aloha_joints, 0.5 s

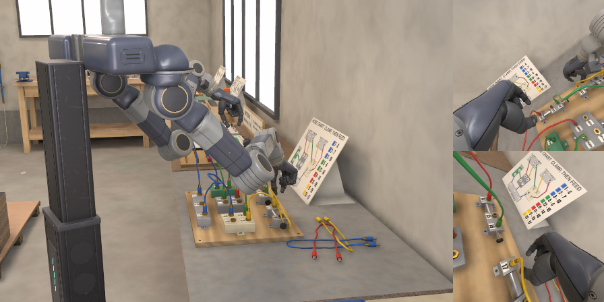R joints 10 47 -62 65 25 -58 34, 599 11 964, -3 6 -100, 96 27 -1, 13, tips 15 26 124, 16 67 125, 7 42 72, -10 39 65, -21 39 59. L joints -10 46 33 100 8 -106 -42, 550 227 1173, 13 -6 -99, -90 42 -14, 14, tips 15 -27 124, 15 -68 126, 7 -44 74, -10 -41 65, -21 -39 59. Torso joints 740. Base. Camera -430 -1286 1524, 52 82 -25, 85 -53 -1
[-0.178, 0.795, 0.581, 1.743, 0.146, -1.859, -0.729, 0.14, 0.015, -0.027, 0.124, 0.015, -0.068, 0.126, 0.007, -0.044, 0.074, -0.010, -0.041, 0.065, -0.021, -0.039, 0.059, 0.167, 0.824, -1.082, 1.130, 0.429, -1.009, 0.589, 0.14, 0.015, 0.026, 0.124, 0.016, 0.067, 0.125, 0.007, 0.042, 0.072, -0.010, 0.039, 0.065, -0.021, 0.039, 0.059, 0.740, 0.000, 0.000, 0.000]

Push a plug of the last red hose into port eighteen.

[-0.180, 0.792, 0.582, 1.742, 0.147, -1.855, -0.730, 0.15, 0.015, -0.027, 0.124, 0.015, -0.068, 0.126, 0.007, -0.044, 0.074, -0.010, -0.041, 0.065, -0.021, -0.039, 0.059, 0.278, 0.866, -1.060, 1.375, 0.480, -1.232, 0.568, 0.15, 0.015, 0.026, 0.124, 0.015, 0.067, 0.125, 0.007, 0.043, 0.074, -0.010, 0.040, 0.065, -0.021, 0.039, 0.060, 0.741, 0.000, 0.000, 0.000]
